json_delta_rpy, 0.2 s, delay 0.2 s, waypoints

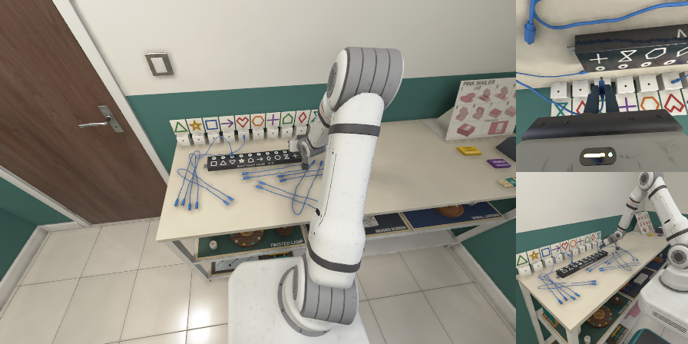R 667 -99 82, 77 3 -64, -4 100 0, 10. Base. Camera 1 143 687, 64 -6 -76, -9 -100 0

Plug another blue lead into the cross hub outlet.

{"arm": {"position": {"x": -0.2, "y": -2.0, "z": -10.0}, "rotation": {"roll": 0.1, "pitch": 0.2, "yaw": -0.4}, "grip": 0.00}, "base": {"forward": 0.4, "left": 0.0, "turn_left": 0.0}}
